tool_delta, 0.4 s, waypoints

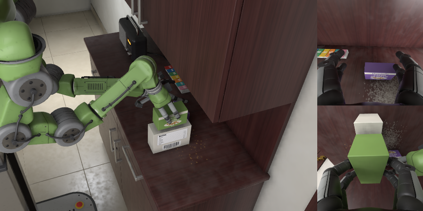R 66 882 943, 39 91 16, -37 0 93, 53, tips 18 -35 146, 18 33 146, -18 34 146, -18 -35 146. L 106 941 1120, 84 43 34, 37 0 -93, 122, tips 18 69 147, 18 -69 147, -18 -69 147, -18 69 146. Camera 1942, 2 67 74, 100 -3 0

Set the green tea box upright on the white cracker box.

R505499513500500500485t500516497i500477494m500477494r500524494 L500500500500500500501i500500500m500501500r500500500
